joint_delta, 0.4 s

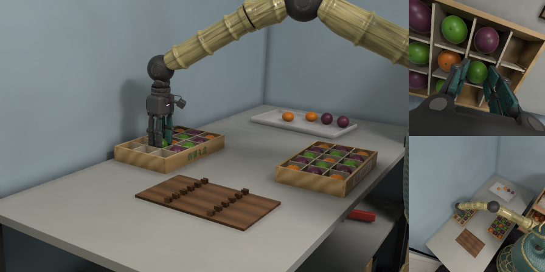R joints 119 -13 5 60 2 -58 17, 946 1 849, 0 0 -100, 7 100 0, 41. Torso joints 542. Base. Camera 51 1333 1321, 46 -84 -28, -87 -49 3

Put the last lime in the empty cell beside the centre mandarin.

R499500500499500500500515 B500500500
